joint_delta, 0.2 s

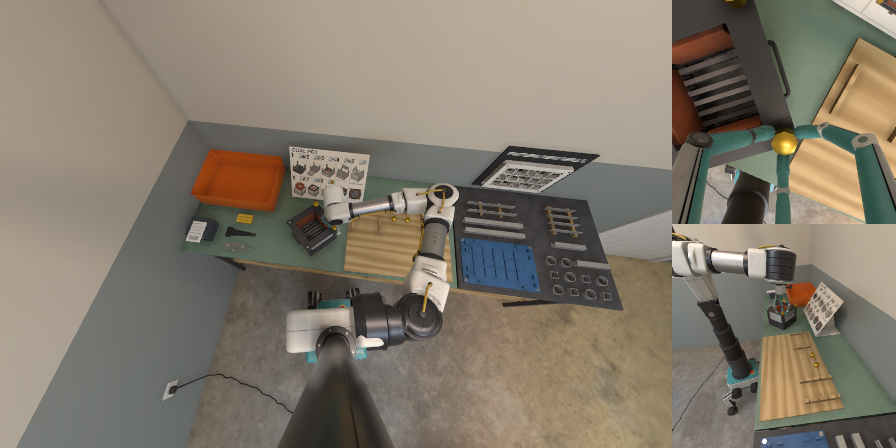R joints 84 31 -103 122 77 -79 -163, 447 -27 952, 0 0 -100, -25 -97 0, 27, tips 0 -19 200, 17 10 200, -19 9 200. Torso joints 473. Base. Camera 36 -10 1974, 39 -2 -92, -7 -100 0

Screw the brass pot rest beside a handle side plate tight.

R500501500501500500495476t500522490i469481485m533483485 B500500500
